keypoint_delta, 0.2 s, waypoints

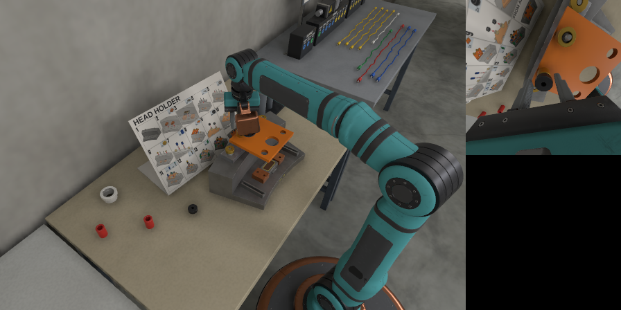R 30 724 846, -1 100 0, 100 1 6, 43. Base. Camera 949, 0 72 70, 100 -1 0

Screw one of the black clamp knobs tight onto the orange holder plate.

R499500500505501483498499517 B500500500
